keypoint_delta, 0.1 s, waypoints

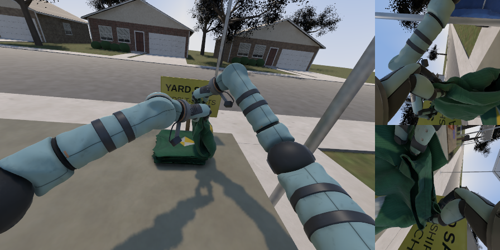R 71 217 577, 5 78 62, -100 1 8, 3, tips 12 25 106, 17 40 105, 7 42 107. L 77 220 441, 24 66 72, -87 48 -15, 3, tips 10 -27 105, 18 -42 105, 2 -44 107. Base. Head -19 13. Camera 439, 5 49 87, 99 -10 0

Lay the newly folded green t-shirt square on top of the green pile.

R478517499496501501505501500t503524492i499488495m496489494 L478516500506500499498504497t508458476i496527484m502514491 B500499500 E499501
